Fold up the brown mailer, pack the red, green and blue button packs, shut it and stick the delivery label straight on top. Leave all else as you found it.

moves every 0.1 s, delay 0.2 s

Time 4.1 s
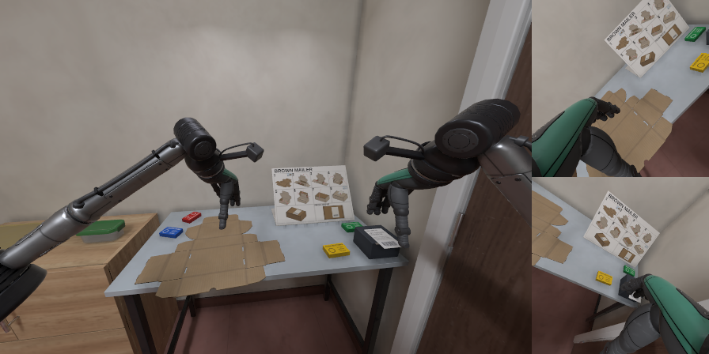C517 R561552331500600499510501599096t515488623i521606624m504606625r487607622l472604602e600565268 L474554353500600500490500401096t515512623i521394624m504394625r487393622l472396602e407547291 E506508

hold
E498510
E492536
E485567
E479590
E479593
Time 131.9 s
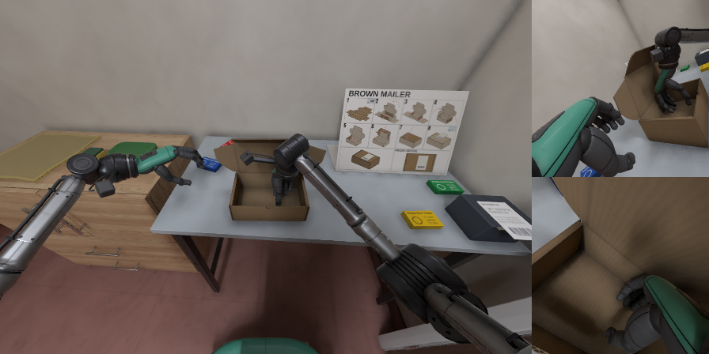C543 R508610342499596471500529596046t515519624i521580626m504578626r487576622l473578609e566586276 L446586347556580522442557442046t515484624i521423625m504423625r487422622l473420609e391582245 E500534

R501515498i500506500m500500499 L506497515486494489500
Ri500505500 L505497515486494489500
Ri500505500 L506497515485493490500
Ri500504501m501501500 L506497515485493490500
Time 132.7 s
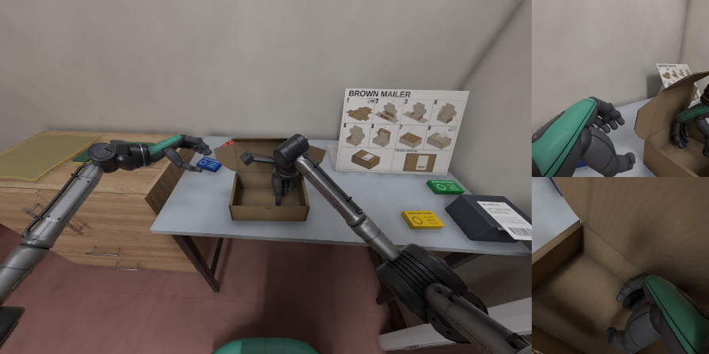C543 R508611342498596471500529596043t515519624i521579626m504575625r487576622l473578609e566586276 L451582357577564504472539413046t515484624i521423625m504423625r487422622l473420609e395581254 E500534

Ri500501501 L503502516486493490500
Ri500500501 L503503516485493490500
L503503516485493490500
Ri500499500 L504502516486493490500
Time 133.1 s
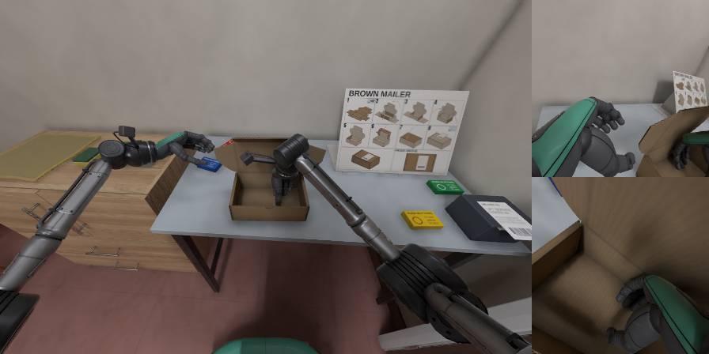C543 R508611342499596471500529596043t515519624i521578626m504575625r487576622l473578609e566586276 L453581363585552500486524404046t515484624i521423625m504423625r487422622l473420609e398580259 E500534

L505503514487494491500
Ri500499500 L507502511491495493500
Ri500498501 L511502507
Rm500503500 L514501505499499499500
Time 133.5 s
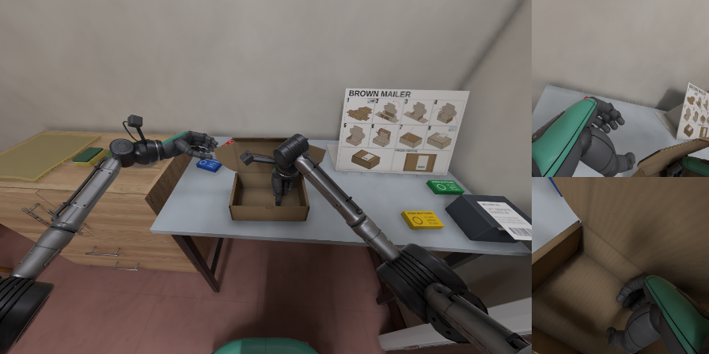C543 R508611342499596471500529596043t515519624i521578625m504574625r487576622l473578609e566586275 L454581369592539499497505400046t515484624i521423625m504423625r487422622l473420609e400580263 E500534

Ri500497501 L515500504
R501515496m500504499 L515500503
Ri500496500 L515501503
Rm500505500 L509502497
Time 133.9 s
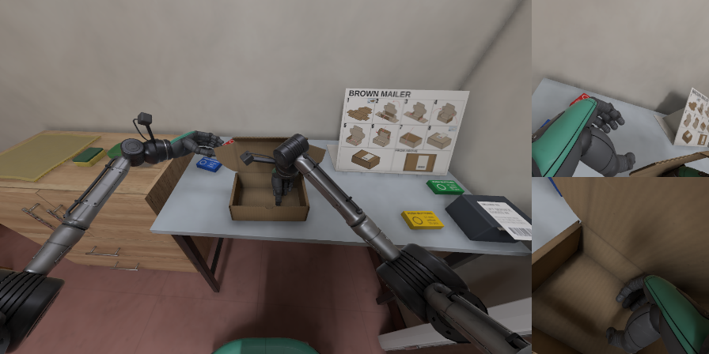C543 R508611342498596471500529596042t515519624i521577626m504574625r487576622l473578609e566586275 L460581371593536500500501400046t515484624i521423625m504423625r487422622l473420609e403580264 E500534

L500504487e489501487
Ri500495501m500506501 L495505479
Ri500495500 L497506477
Rm500506500 L502506479
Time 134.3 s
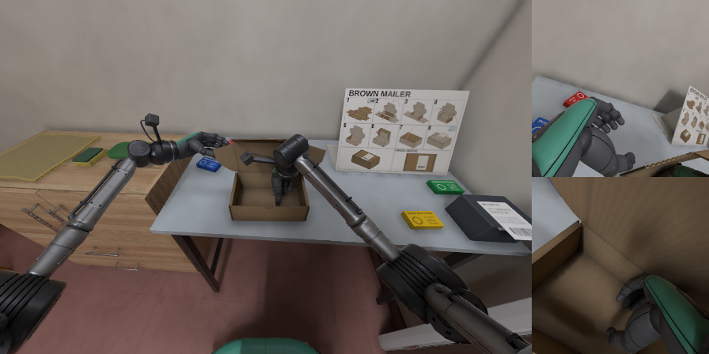C543 R508611342498596472500528596042t515519624i521577625m504574625r487576622l473578609e566586275 L463581368593536500500501400046t515484624i521423625m504423625r487422622l473420609e402581263 E500534

Ri500494500m500506500 L506506482
L510505484t500504501
L513503487t500505501
Ri500502501 L512502491t500507501
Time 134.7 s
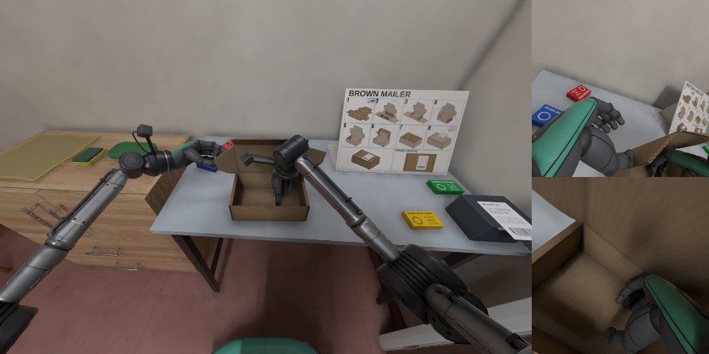C543 R508611342499596471500529596040t515519624i521572625m504575625r487576622l473578609e566586275 L463583359593536500500501400043t515480624i521423625m504423625r487422622l473420609e397582255 E500534

R502513498i500505501m499507502 L507501496
Ri500507502m499508503 Lt500507500
Ri500509502 Lt500506500
R501513498i500510502
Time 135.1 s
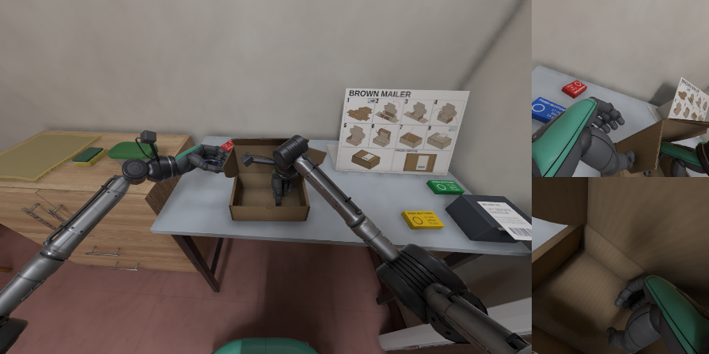C543 R508612341499596470500530596037t515519624i521568624m504574623r487576622l473578609e566586275 L467584355593536500500501400045t515483625i521423625m504423625r487422622l473420609e396583252 E500534

R502514498i500512502m500509504 L507500502499500499500
Ri500514502 L516497502498499498500t501504500
Ri500515502m500510504 L522495503t501498500i500501500r500501500l500501500
Ri500517501 L523495505t502490499i500504500m500502500
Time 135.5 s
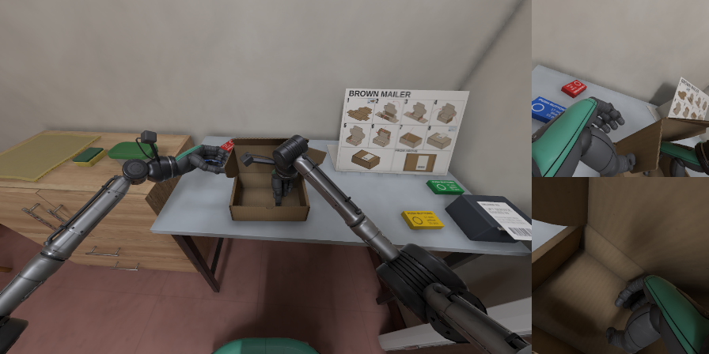C543 R508612342499595470500530595037t515519624i521568625m504573624r487576622l473578609e566586276 L468584355593536500499501400048t514486624i521423625m504423625r487422622l473420609e396583252 E500534

Ri500518501m500511504 L522497506500499500500t503482498i500507499m500504499r500504500l500504500
Ri500519501 L519500505t503474495i500512498m500506499
Ri500519501m499511504 L515501506i500511498m500507499r500506500l500506500
Ri500520501 L513502506r500506500l500506500
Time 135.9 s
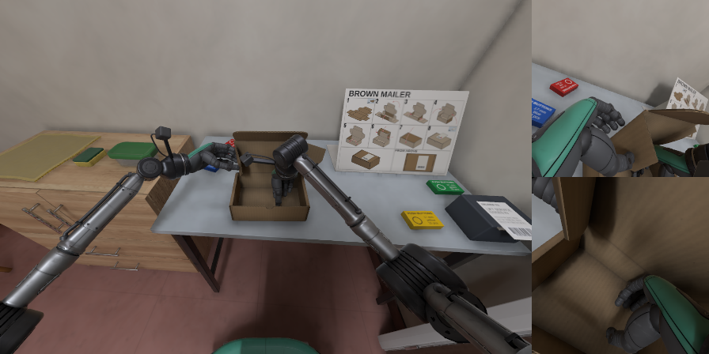C543 R508612342499595470499530595038t515519624i521569624m504574624r487576622l473578609e566586276 L477582356594534500500499400040t514480624i521426625m504424625r487423622l473421609e399583256 E500534

Ri500520501m499512504 L511501506t501491498i500509498m500506499r500505500
Ri501521502m500512505 L509501506t501493498i500509498m500505499r500507500l500506500
R502514498i501522501 L508501506t501493498i500509498m501506499r500506500l500506500
Ri501522501 L507502506t502492498i500507499m501505500r500506500l500506500
